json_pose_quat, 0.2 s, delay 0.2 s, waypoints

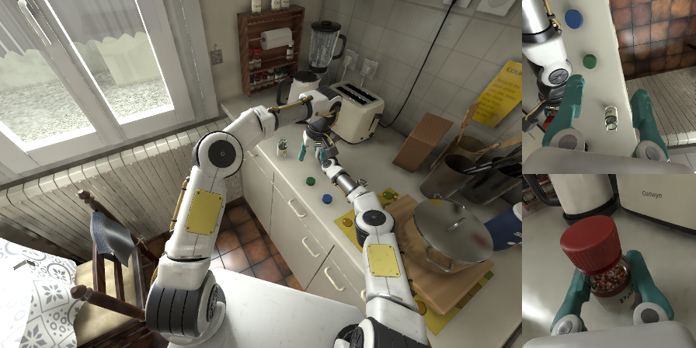R 796 -53 49, 95 25 -20, 26 -97 0, 37. L 540 -12 205, 0 0 -100, -27 96 0, 54. Camera 20 19 694, 63 17 -76, 26 -97 0
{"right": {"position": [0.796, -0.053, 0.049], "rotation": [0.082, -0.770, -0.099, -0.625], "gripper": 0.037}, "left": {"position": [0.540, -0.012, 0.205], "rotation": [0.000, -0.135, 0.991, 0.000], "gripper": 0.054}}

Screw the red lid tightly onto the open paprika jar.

{"right": {"position": [0.795, -0.053, 0.042], "gripper": 0.056}, "left": {"position": [0.540, -0.011, 0.205], "rotation": [0.000, -0.191, 0.982, 0.001]}}
